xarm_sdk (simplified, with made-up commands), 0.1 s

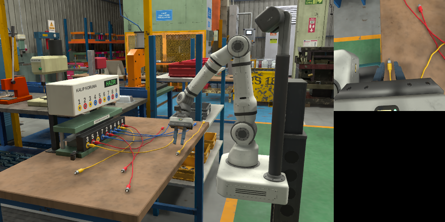R 364 87 920, 3 55 -84, 100 -5 0, 26. Base. Camera 54 1419 1381, 26 -94 -22, -96 -26 -1
arm.set_servo_cartesian([364.1, 86.9, 920.4, 179.9, -33.2, 87.1])
arm.set_gripper_position(199)
base.move(0.0, 0.0, 0.0)

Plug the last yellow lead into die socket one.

arm.set_servo_cartesian([362.3, 89.6, 896.2, 179.9, -33.2, 86.8])
base.move(0.1, 0.0, 0.0)
